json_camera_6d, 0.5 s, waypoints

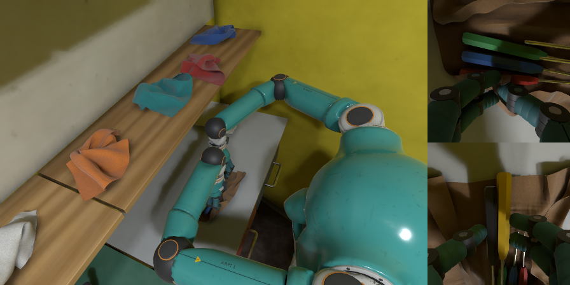R 24 120 1002, 8 71 70, 91 23 -34, 22, tips 0 -21 145, 12 18 146, -12 17 146. L 11 216 917, 5 72 70, 37 -66 65, 0, tips 0 7 147, 12 -6 148, -12 -6 147. Base. Camera 1659, -7 -70 -71
{"right": {"position": [0.024, 0.120, 1.002], "rotation": [0.399, -0.666, 0.631, 0.914, 0.229, -0.336], "gripper": 0.022, "thumb": [0.000, -0.021, 0.145], "index": [0.012, 0.018, 0.146], "middle": [-0.012, 0.017, 0.146]}, "left": {"position": [0.011, 0.216, 0.917], "rotation": [-0.926, -0.225, 0.304, 0.374, -0.661, 0.651], "gripper": 0.000, "thumb": [0.000, 0.007, 0.147], "index": [0.012, -0.006, 0.148], "middle": [-0.012, -0.006, 0.147]}, "base": [0.000, 0.000, 0.000]}

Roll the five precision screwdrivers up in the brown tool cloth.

{"right": {"position": [0.025, 0.135, 0.986], "rotation": [0.398, -0.666, 0.631, 0.914, 0.229, -0.336], "gripper": 0.008, "thumb": [0.000, -0.016, 0.144], "index": [0.012, 0.016, 0.145], "middle": [-0.012, 0.014, 0.145]}, "left": {"position": [0.012, 0.220, 0.889], "rotation": [-0.926, -0.225, 0.304, 0.374, -0.661, 0.650], "gripper": 0.000, "thumb": [0.000, -0.003, 0.143], "index": [0.012, 0.004, 0.144], "middle": [-0.012, 0.000, 0.145]}, "base": [0.001, 0.000, 0.000]}
